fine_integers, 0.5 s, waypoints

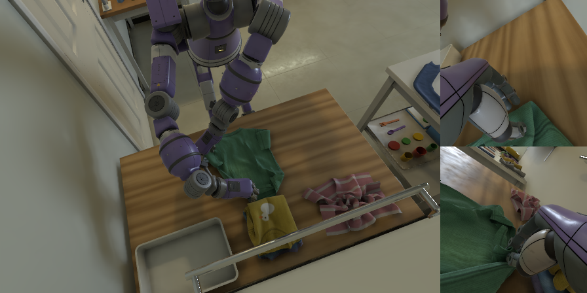R 668 -77 31, 6 27 -96, 21 94 27, 0, tips 17 49 121, 22 59 126, 4 54 124, -13 50 122. L 467 -182 36, 0 0 -100, -37 93 0, 28, tips 15 -26 124, 21 -68 126, 4 -68 125, -12 -69 121. Base. Camera 943 -155 872, -50 3 -86, 25 96 -11
66780,-7682,3134,3349,30663,4291,0,1662,4870,12063,2237,5904,12648,422,5394,12448,-1269,5000,12195,46716,-18166,3593,5872,-30844,-60,2750,1462,-2553,12414,2115,-6797,12566,400,-6809,12525,-1239,-6872,12137,0,0,0

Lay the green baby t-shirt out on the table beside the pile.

66768,-7686,3143,3340,30663,4297,0,1938,6939,10948,1963,3651,11657,444,4620,12030,-1269,4995,12196,46739,-18415,1811,5927,-30880,-65,2769,1479,-2565,12418,2111,-6756,12564,402,-6807,12522,-1237,-6878,12134,5,2,1
